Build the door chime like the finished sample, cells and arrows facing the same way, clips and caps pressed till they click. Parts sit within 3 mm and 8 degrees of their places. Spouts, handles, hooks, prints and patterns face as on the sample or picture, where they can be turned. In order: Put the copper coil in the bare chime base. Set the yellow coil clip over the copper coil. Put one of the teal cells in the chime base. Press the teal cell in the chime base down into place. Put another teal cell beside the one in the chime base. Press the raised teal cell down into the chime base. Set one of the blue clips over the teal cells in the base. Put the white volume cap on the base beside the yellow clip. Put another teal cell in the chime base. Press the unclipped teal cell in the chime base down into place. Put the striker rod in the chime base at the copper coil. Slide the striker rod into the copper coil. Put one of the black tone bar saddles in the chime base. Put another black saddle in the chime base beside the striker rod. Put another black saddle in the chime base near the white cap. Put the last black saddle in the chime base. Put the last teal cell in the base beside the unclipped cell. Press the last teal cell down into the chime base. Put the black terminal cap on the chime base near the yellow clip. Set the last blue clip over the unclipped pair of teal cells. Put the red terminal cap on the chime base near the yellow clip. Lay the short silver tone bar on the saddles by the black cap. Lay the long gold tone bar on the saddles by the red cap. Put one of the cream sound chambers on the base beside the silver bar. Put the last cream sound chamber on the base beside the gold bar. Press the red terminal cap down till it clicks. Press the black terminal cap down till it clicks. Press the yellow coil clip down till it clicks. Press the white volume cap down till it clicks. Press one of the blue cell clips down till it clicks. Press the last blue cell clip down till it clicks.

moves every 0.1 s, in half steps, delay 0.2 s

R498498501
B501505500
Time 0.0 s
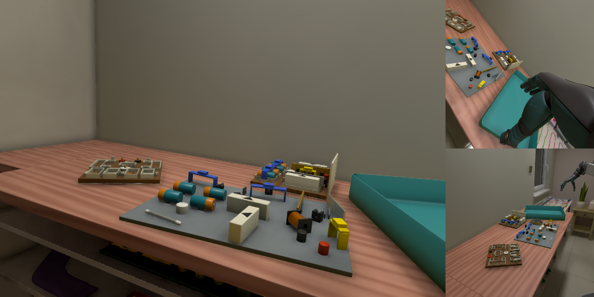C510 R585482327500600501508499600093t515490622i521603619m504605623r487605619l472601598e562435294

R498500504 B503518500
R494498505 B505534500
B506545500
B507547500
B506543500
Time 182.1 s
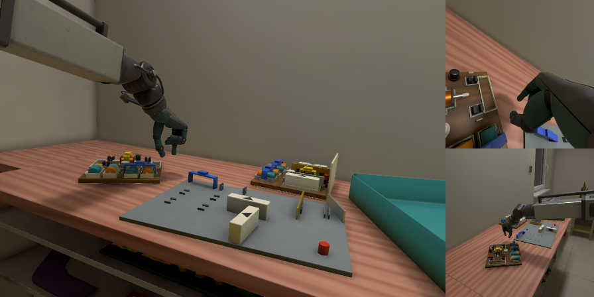C510 R469541452500600500564500577010t515527621i515568623m506536586r491531576l481532568e445486405

R580500434500486500500l501500502
R565502447499490498500
R542502466499494498500
R521500485500496500500l500500501
hold
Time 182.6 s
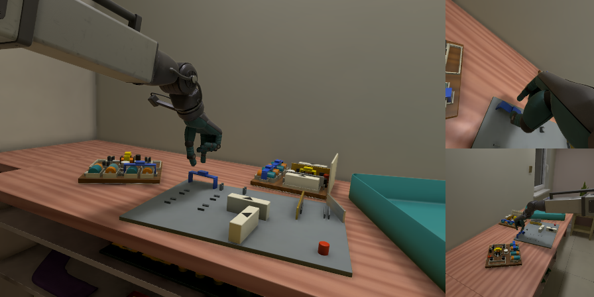C510 R491541434500600500554500584010t515527621i515568623m506536587r491531579l482533570e466486388

hold
R500500500
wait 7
R500500503
hold
R498500501
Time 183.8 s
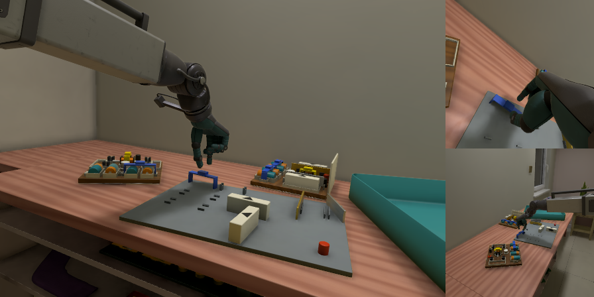C510 R494541431500600500552500585010t515527621i515568623m506536587r491531579l482532570e469486386

hold
hold
R497508505
R497516508
R497520508
R497522508
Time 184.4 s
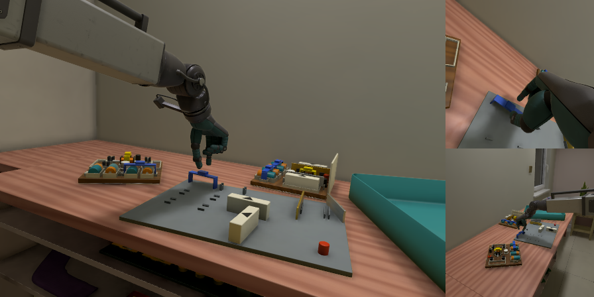C510 R494542432500600500552500585010t515527621i515568623m506536587r491531579l482532570e469486386

R498520504
R498518501
R500514500
R500510503
hold
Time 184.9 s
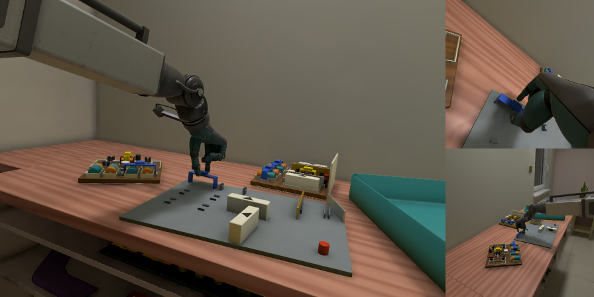C510 R493547433500600500552500585010t515527621i515568623m506536587r491531579l482532570e468491387

hold
R500500500
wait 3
Rt500502500i500501500
Rt500504500i500499500
Ri500499500
Rt500503500
Rt500503500i500499500
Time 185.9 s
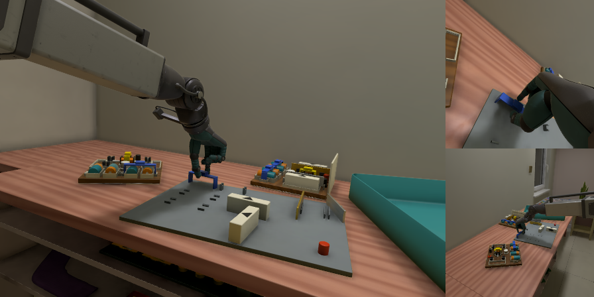C510 R493548433500600500552500585008t515529621i515568623m506536587r491531579l482532570e469492387

hold
Rt500503500i500499500
Ri500499500
Rt500503501i500499500
Rt500503501i500499500
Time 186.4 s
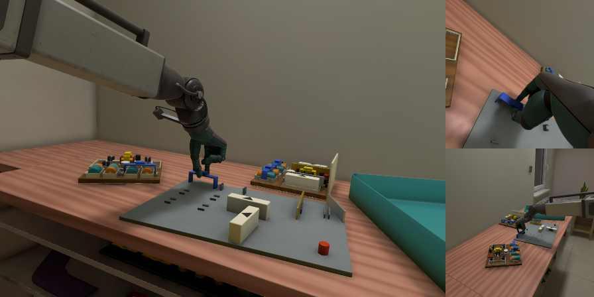C510 R493548433500600500552500585003t515533621i515567623m506536587r491531579l482532570e469492387

Rt500503500i500499500
Rt500503500i500498500
Rt500501499i500501500
Rt501506497i501495499m500500498r500499498l500500499
Rt501511495i502489498m500498496r500499496l501499496
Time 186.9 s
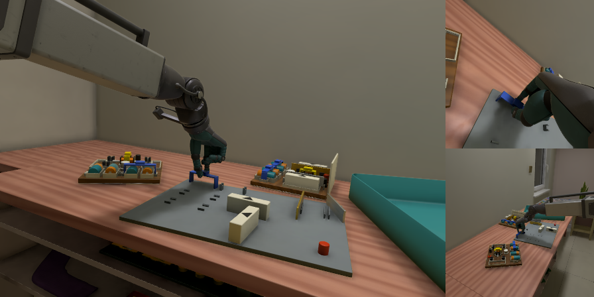C510 R493548433500600500552500585000t515537622i515566623m506536587r491531579l482532570e469492387

Rt501513495i502486497m500498496
R500498500m500498496r500499496l502499496
R500492500m500498496r500499496l502500496
R498476501m501498496r500499496l501500496
R497456503m501499496r500499496l501499496
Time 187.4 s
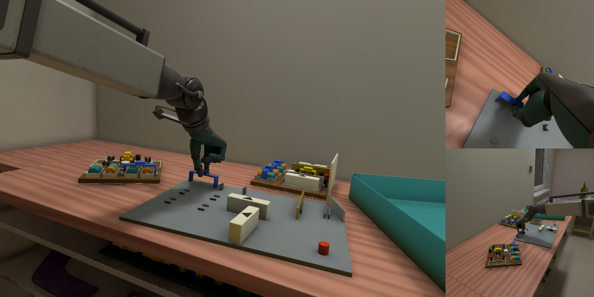C510 R493548433500600500552500585000t515539621i516565623m506534582r491530575l483531565e469492387

R481446503499494498500m500499496r500499496l500499496
R459444504499488498500m500499496r500499496
R430458504500480500500m500499496r500499496l500500498
R405476505503472500500m500499496r500500496l500501498
R387492507503466500500m500499496r500500496
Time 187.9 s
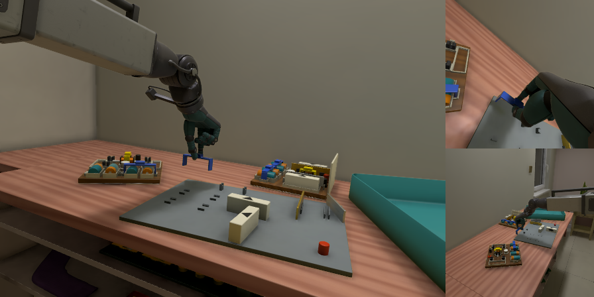C510 R487536433501600500547500588000t515538621i516565623m507532576r492528569l483530559e465482387

R379500506503464500500
R379502506501462502500m500500497r500500497
R380502508501462502500
R380502508504464502500
R380502508504464502500
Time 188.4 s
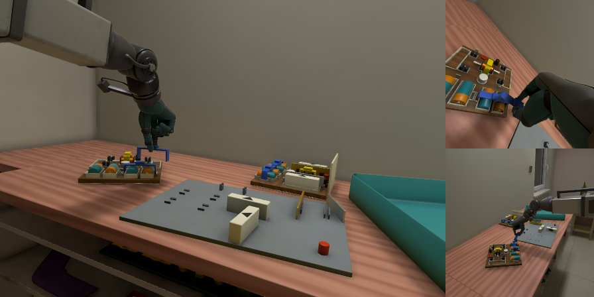C510 R456534435501600502517497599000t515538621i516565623m507532571r492528565l483531557e446480384

R395504506501468502500
R415512505500474503500
R446518504501482504500
R474520504
R491516502501498502500
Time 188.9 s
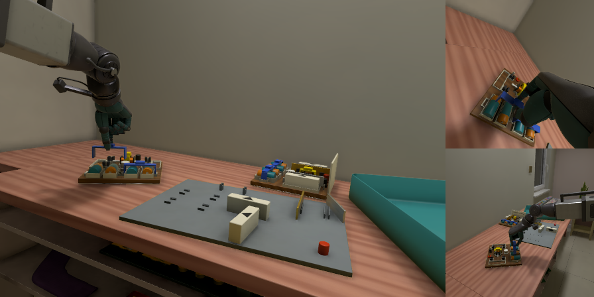C510 R428535436500600505489495599000t515539621i516565623m507532571r492528565l483531556e429481383

R498508501
hold
hold
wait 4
R500500497500496500500
R500502494500492500500
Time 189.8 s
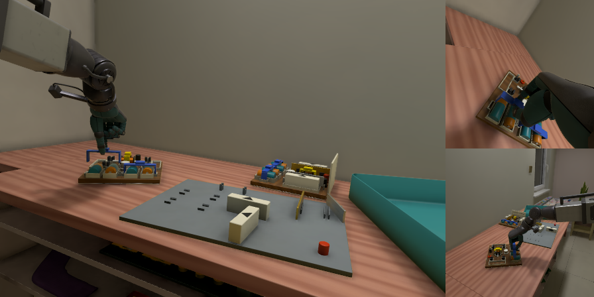C510 R426538436499600505487494599000t515539621i516565623m507532571r492528565l483531556e427484383

R502510496t502511496i502487497m500501499r500501498
R502520499
R501528502
R501532502
R501526502
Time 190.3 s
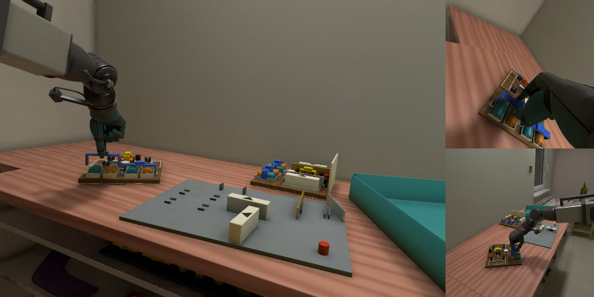C510 R426541435499600505483494598000t516538621i516565623m507533570r492529565l483531556e428485383

R503518500
R500514500
R500510500
hold
hold
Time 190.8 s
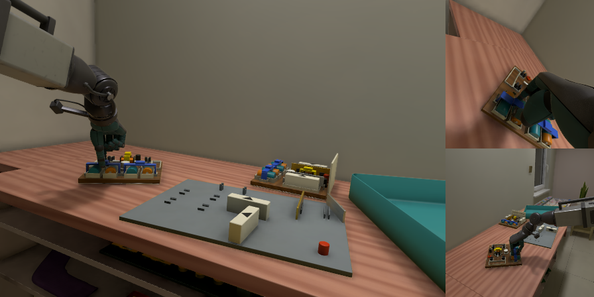C510 R427546435499600505483494598000t516538621i516565623m507533570r492529564l483531556e428491383

hold
hold
hold
R501506502
R501508502
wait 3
R500504503t501505498i500493499r500500499
R498504504t500501500i500501500r500500501l501500500
R500504506t500499500r499500500l499500500
R501502507r500500499l499500500
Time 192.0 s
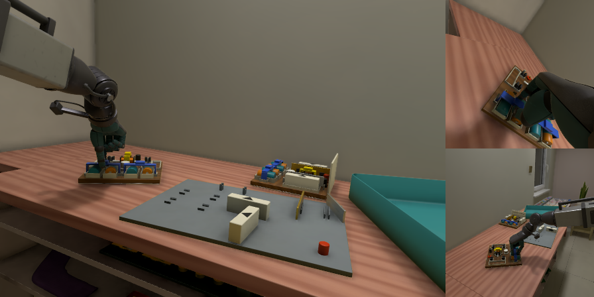C510 R427546435499600506483494598000t516538621i516565623m507533570r492529564l483531556e428491383

R501502507t501500500i500501500r500500499l500500501
R500502506t500500499i500502500l501500500
R500502506t500499499i500503500
Ri500501500
R500494503i500499500
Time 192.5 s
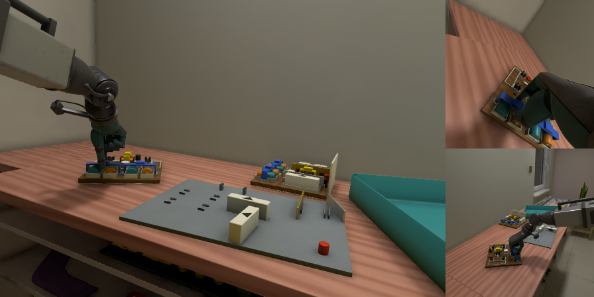C510 R427547436499600505483494598000t516535622i516566623m507533570r492529565l482531556e428491384

R501484502i500498500
R509472495t501501500i500498500
R522466486500502500500t501499500m500500503r500500502l500500502
R549476468500506500500t500496501i499500500m500500506r500501505l500500506
R575488452499510498500t499494501i499501500m500501505r500501506l500499507
